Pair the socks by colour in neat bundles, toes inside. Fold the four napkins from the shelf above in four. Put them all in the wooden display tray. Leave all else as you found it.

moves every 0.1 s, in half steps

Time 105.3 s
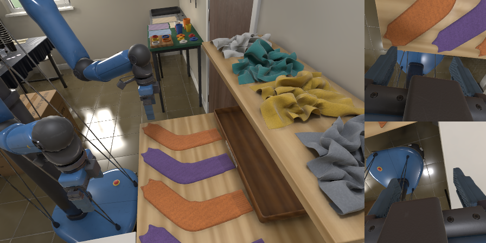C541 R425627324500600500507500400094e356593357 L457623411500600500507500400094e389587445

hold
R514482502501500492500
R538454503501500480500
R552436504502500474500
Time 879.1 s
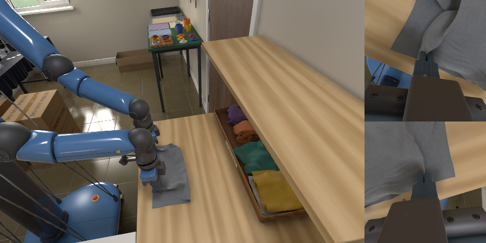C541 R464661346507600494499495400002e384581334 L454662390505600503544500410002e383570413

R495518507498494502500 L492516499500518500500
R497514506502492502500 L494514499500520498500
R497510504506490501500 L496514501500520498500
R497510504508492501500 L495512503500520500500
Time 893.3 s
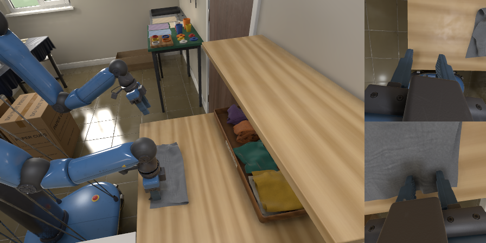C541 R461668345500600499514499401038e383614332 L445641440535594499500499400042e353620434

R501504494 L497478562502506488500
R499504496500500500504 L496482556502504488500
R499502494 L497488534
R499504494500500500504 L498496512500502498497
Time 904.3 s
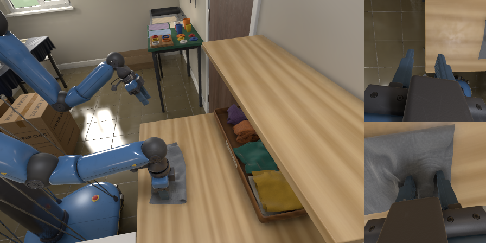C541 R469668345501600500505500400046e390610333 L444637451542591498496500400039e350620437

R499504490
R499504490500500500507
R499504490
R499504492
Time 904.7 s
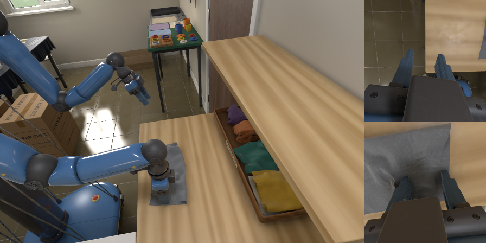C541 R469668343500600500506500400054e390610332 L445637451542591498496500400039e350620437

R499504494
hold
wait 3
R498506498
R498506498502500500500
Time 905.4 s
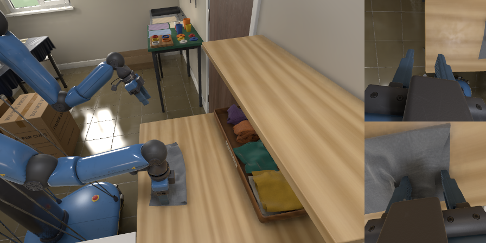C541 R469668343501600500506500400054e390610332 L444637451542591498496500400039e350620437

R498508500502502500494
R500508502
R499508504500500502490
R499508506
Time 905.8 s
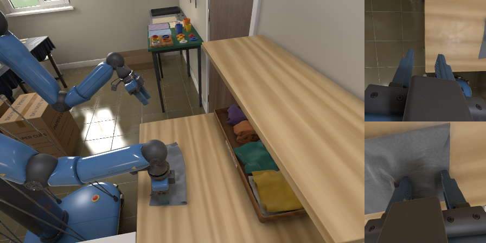C541 R470668343500600500505500400048e390610332 L444637451542591498496500400039e350620437

R499508508502500500490
R497508508502500500494
R497508510502500500490
R497508508
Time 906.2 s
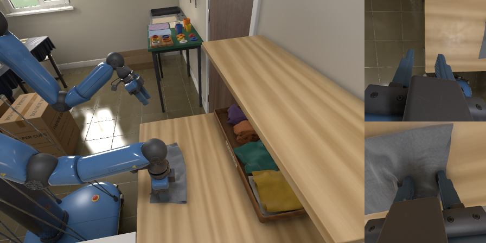C541 R469668345501600501505501400039e390610332 L444637451542591498496500400039e350620437

R497508508502500502490
R499508508500500502494
R499508508500500500490
R497508508
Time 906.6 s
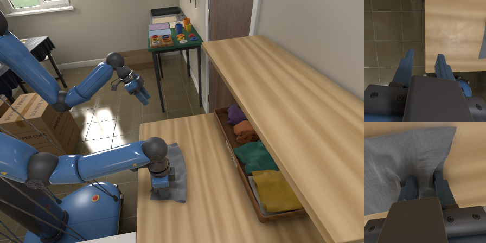C541 R470668346501600501505500400029e390610333 L444637451542591498496500400039e350620437

R497508508502500500490
R497508508502500502494
R497508508502500502490
R499508508
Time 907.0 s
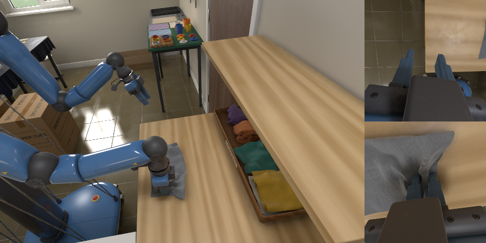C541 R469668347500600501505501400015e390610333 L444637451542591498496500400039e350620437

R499508508500498500492
R497508508500498500492
R497508506
R497508504
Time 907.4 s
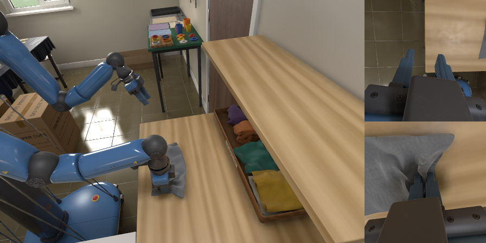C541 R469668349501600501505501400008e390610334 L444637451542591498496500400039e350620437

hold
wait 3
R497490504496500501500
R497472508492502501500
R498462514492502499495
